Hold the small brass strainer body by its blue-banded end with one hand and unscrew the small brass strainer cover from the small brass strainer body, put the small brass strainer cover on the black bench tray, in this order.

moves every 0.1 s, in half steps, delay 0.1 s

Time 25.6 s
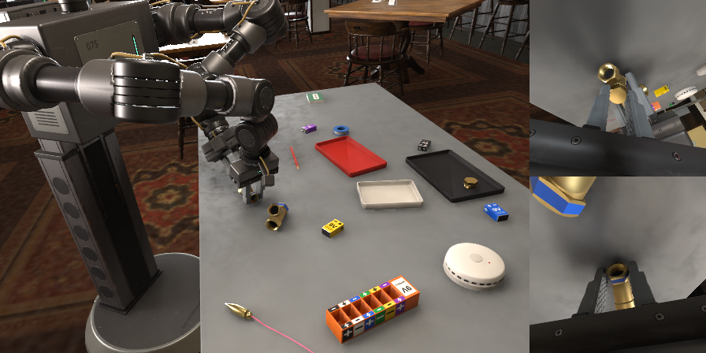C531 R482635452485596522417500444028e452543397 L477625460540571443590457510021e498536514

L500500500448412572500
L500500500448410572500e504512507
L500500500448410572500
L500500500450412571500
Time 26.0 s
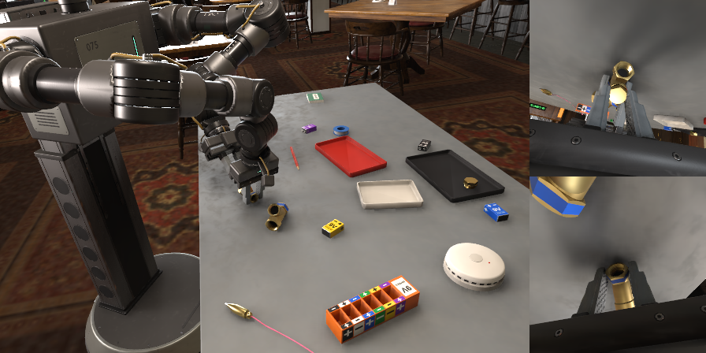C531 R482635452485596522417500444028e452543397 L477625460540571442573513567021e500539516

L500500500448410572500e501508502
L500500500448410572500
L500500500449410574500
L500500500449410574500
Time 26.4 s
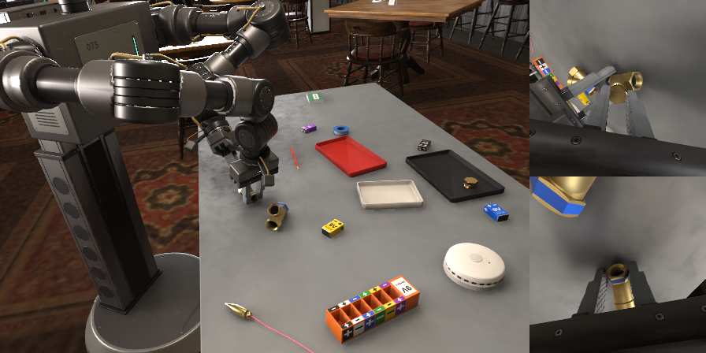C531 R482635452485596522417500444028e451543397 L477625460540571442509560579021e500541517

L500498500450412571500e499508498
L500500500450410571500
L500500500448410572500e498504494
L500498500448410572500
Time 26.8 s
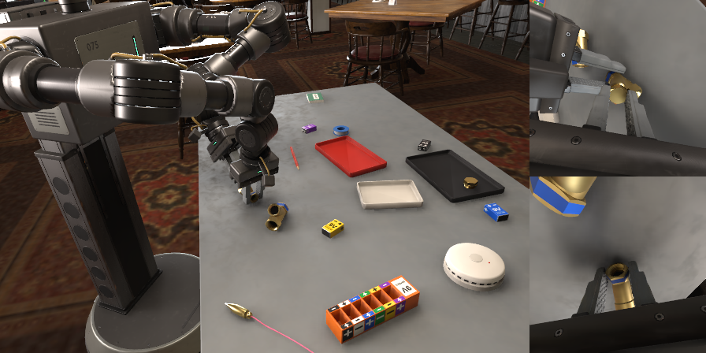C531 R482635452485596522417500443028e451543397 L477625460540571442438568540021e500543517

L500498500453418568500
L501498502468444545500
hold
L500500500
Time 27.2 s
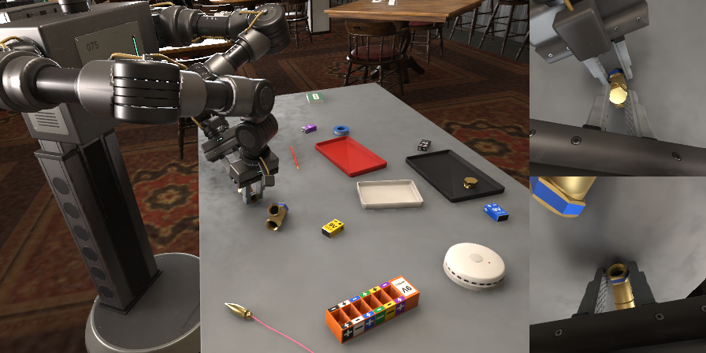C531 R482635452485596522417500444028e451543397 L477625460541571442409537481021e501544518

L500500500500500500500
hold
hold
hold
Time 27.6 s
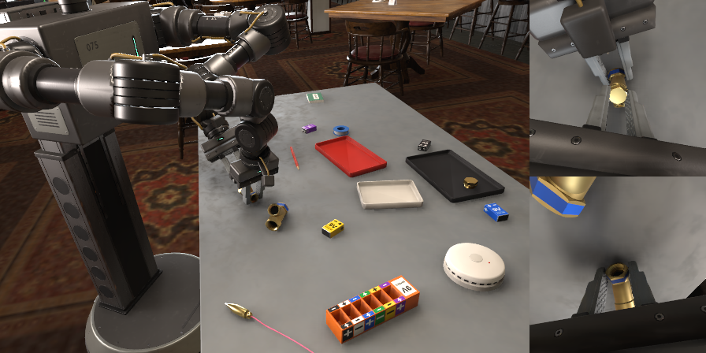C531 R482635452485596522417500444028e451543397 L477625460541571442409535479021e501544518

L500500500500498500515
hold
hold
hold
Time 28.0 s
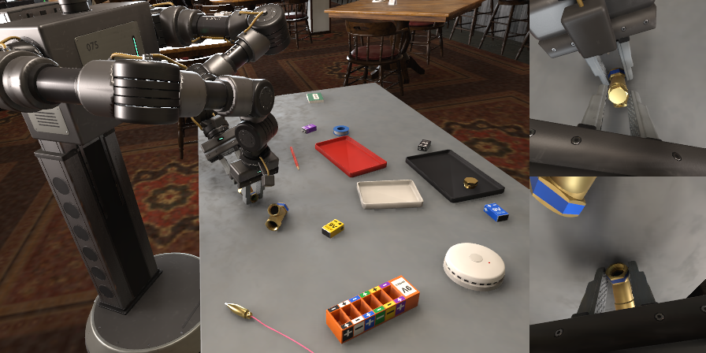C531 R482635452485596522417500444028e451543397 L477625460541570442409535478035e500544517

hold
hold
L500498500511518485500
L500498500528548461500
L500500500542574439500e498490494
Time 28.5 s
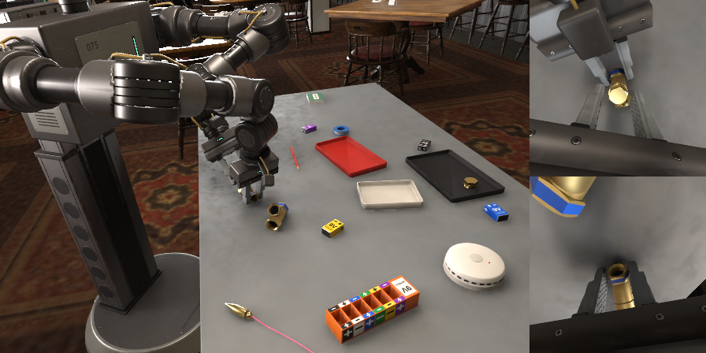C531 R482635452485596522417500444028e451543397 L477625460541571442411546493036e500544517

L500500500549584431500
L500500500550586429500
L500500500550586429500
L500500500549586431500e501490502
